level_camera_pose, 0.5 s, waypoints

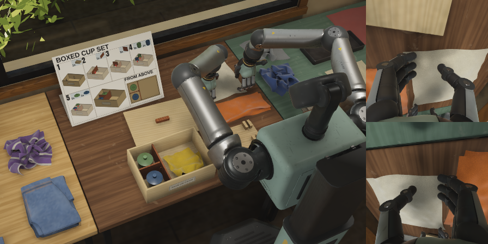R 344 1515 1455, -8 98 17, 42 19 -89, 45, tips 0 -32 145, 23 30 147, 0 30 147, -23 30 147. L 166 1513 1367, -8 98 18, -42 -20 89, 45, tips 0 32 145, 23 -30 147, 0 -31 147, -23 -30 147. Base. Camera 1554, 4 78 62, 100 -5 0
R586879614492598517542519411045t500500500i500500500m500500500r500500500 L542878592492598518458480589045t500500500i500500500m500500500r500500500 B500500500

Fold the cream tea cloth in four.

R584879623501600497543497410045 L541878602501600499458502591045t500501500m500501500r500499500
